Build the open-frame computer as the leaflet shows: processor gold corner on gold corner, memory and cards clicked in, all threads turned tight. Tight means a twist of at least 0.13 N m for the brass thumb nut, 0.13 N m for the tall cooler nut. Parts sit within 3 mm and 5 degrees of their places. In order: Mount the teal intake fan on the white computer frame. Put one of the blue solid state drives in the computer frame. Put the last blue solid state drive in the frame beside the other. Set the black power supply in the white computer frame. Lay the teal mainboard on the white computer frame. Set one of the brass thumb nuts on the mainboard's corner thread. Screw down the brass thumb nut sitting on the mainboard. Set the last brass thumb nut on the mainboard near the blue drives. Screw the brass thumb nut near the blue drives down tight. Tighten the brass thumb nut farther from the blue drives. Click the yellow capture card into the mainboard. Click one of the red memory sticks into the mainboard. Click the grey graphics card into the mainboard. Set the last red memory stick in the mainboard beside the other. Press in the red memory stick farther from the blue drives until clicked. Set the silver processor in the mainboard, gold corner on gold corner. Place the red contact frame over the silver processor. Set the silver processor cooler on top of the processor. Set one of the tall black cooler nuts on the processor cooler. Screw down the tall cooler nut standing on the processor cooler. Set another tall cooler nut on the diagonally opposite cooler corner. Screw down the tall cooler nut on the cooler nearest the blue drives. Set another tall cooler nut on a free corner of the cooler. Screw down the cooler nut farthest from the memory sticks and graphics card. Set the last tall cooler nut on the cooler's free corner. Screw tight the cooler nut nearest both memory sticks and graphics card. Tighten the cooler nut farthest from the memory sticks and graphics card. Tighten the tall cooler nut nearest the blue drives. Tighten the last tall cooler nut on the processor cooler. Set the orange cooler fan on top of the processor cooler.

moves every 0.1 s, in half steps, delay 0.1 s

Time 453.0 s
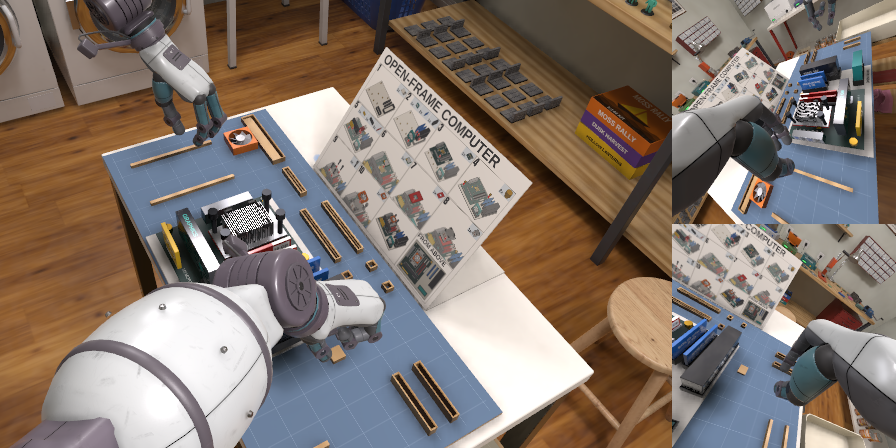C548 R518687355500600498585501553008t521538653i523579655m508555593e437593249 L446688465500600501407500536023t521464654i534422655m509420655e334595534

R535498450502470499500e482524474 L531504435500520500500t500498500m500501500
R523500466502480499500e489520482 L530504431500520500500t500499500
R512496484502490499500e495516491 L530502433500520500500
Re499506498 L530500433500520500500
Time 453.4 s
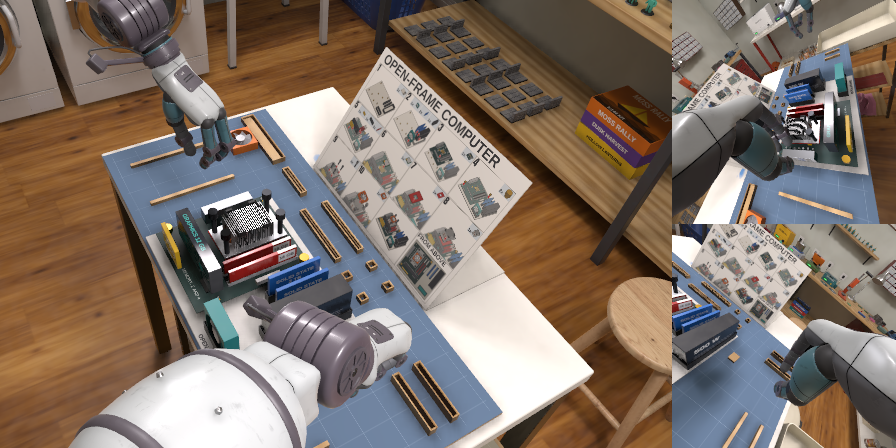C548 R524686346500600500573500568008t521538653i523579655m508555593e435598245 L453688451500600501413499549019t521462654i534422655m509422655e348594529

L530502431499520498500
L530502433498520499500
L528504438498520501500
L525500445500518500500e550506471
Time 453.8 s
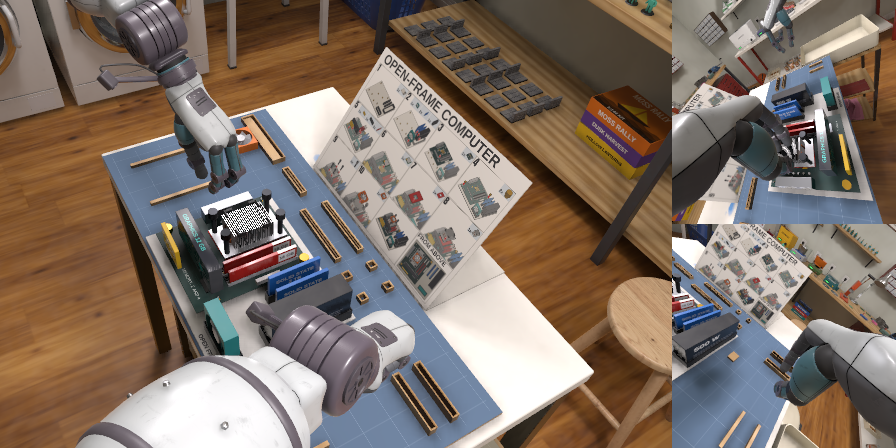C548 R524686346500600500573500569008t521538653i523579655m508555593e435598245 L460689437500600500421500561019t521462654i534422655m509422655e360596523

L519504453500514500500e544506473
L517506460499510498500e532506480
L512514471499508498500e525508484
L510524483500506500500
